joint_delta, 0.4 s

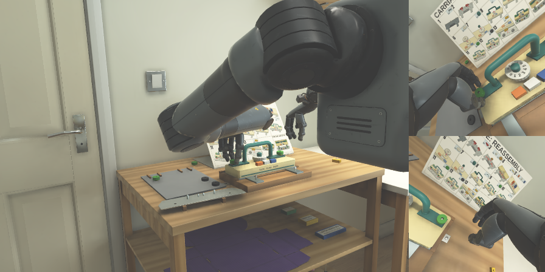R joints 28 60 -29 104 43 -68 41, 636 -322 122, -1 -1 -100, 100 -6 -1, 28, tips 16 24 124, 26 69 125, 6 69 124, -13 40 67. L joints 57 26 -66 89 27 -75 71, 635 -32 81, 1 1 -100, -100 5 -1, 27, tips 17 -25 124, 26 -69 124, 6 -68 124, -13 -40 67. Torso joints 678. Base. Camera -252 546 356, 87 -46 -18, -47 -88 -4

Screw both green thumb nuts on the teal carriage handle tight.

R501499499500499499501500t500500500i500501500m500501500r500500500 L530341527329445257817488t501488497i500503499m500505498r500500498 B500500500
